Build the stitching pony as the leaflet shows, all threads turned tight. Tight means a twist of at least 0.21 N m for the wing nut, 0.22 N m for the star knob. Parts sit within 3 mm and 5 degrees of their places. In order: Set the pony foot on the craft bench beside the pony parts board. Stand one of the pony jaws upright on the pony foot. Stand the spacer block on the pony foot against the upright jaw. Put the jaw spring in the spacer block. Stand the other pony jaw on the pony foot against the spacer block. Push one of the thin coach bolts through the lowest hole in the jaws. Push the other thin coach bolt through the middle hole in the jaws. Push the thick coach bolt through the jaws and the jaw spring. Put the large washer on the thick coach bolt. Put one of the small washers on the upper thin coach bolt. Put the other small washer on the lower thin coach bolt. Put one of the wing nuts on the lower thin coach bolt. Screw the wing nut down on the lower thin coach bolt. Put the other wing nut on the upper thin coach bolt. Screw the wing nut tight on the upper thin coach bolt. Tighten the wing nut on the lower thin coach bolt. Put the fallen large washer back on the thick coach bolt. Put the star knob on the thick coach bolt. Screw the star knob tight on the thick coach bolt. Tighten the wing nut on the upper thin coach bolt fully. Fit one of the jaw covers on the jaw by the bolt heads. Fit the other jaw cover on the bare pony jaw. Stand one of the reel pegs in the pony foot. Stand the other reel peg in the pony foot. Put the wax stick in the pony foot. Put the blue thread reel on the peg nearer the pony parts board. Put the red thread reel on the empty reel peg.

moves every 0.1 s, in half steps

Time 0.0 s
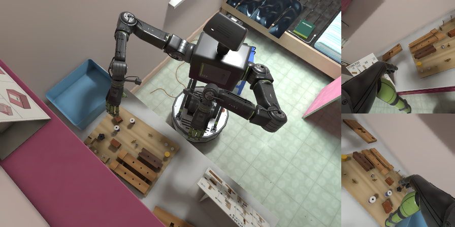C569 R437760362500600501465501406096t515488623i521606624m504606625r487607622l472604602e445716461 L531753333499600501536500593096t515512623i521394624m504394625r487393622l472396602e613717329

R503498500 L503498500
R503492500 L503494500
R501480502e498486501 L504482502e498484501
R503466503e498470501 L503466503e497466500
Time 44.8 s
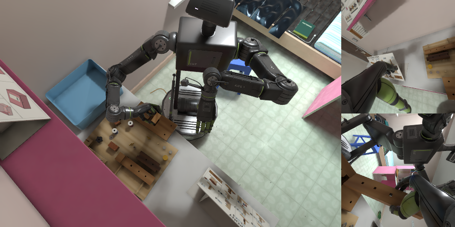C569 R483762346569563465558480579044t516517625i524576626m506576625r490543556l478542551e427758409 L534726332499600501510499599096t515512623i521394624m504394625r487393622l472396602e614690350

hold
Rt502540486
R503500501
R504510500497500504500
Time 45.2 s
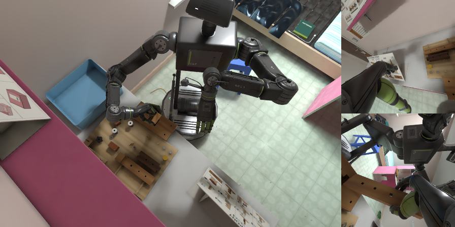C569 R483762346569563465558480579044t515517624i524576626m506576625r490543556l478542551e427758409 L534726332499600501510499599096t515512623i521394624m504394625r487393622l472396602e614689350

R504520500497498508500
R504520503
R503512505
R502508504
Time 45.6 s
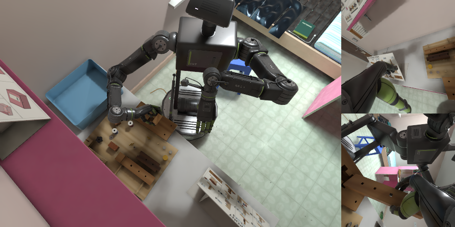C569 R484767346568565466558483580044t515517624i524576626m506576625r490543556l478542551e427759409 L534726332499600501510499599096t515512623i521394624m504394625r487393622l472396602e614689350

R501506502
R503504501
R502502499
R505498496
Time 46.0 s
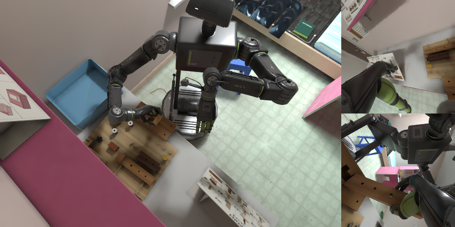C569 R483768346568565465558483580044t515517624i524576626m506576625r490543556l478542551e428760409 L534726332499600501510499599096t515512623i521394624m504394625r487393622l472396602e614689350

R505496491
R504496489
R505498491498500501500
R502496499496500500500
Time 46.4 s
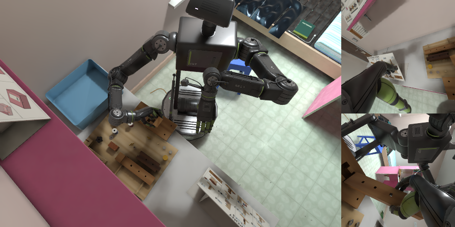C569 R484768343568565465558483580044t517517625i524576626m506576625r490543556l478542551e429760407 L534726332499600501510499599096t515512623i521394624m504394625r487393622l472396602e614689350

R497496508490500498500
R494496520485500496500t500540486m500481494e484496532
R492496530481500493500
R489498534480500494500
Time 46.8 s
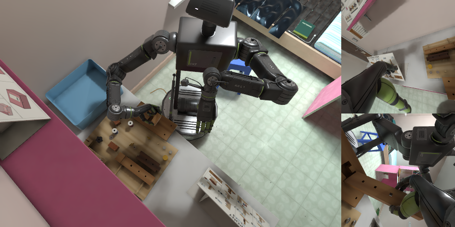C569 R482767348570558458557489581044t517517625i524576626m506576625r490543556l478542551e426760413 L534726332499600501510499599096t515512623i521394624m504394625r487393622l472396602e614690350

R489500534480500494500
R491502533479500492500
R491504533480498494500
R494504529483498497500
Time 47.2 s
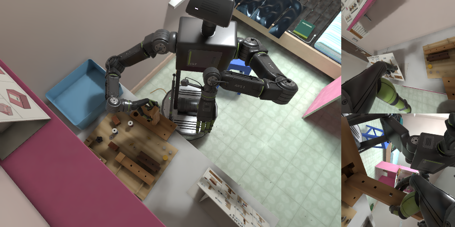C569 R480768354573548451557499582044t517517625i524576626m506576625r490543556l478542551e424760425 L534726332499600501510499599096t515512623i521394624m504394625r487393622l472396602e614690350

R496504524488500497500
hold
hold
Rt499540486
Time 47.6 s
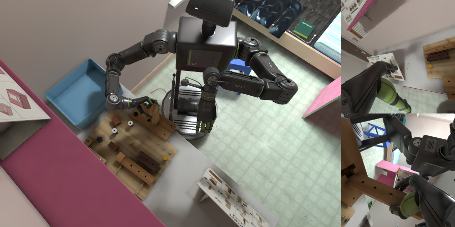C569 R480769356573545449557501582044t516517625i524576626m506576625r490543556l478542551e423760430 L534726332499600501510499599096t515512623i521394624m504394625r487393622l472396602e614690350

R501498502
hold
R499502507498500501500e497494508
R499506512496500500500e496494515
R501506511
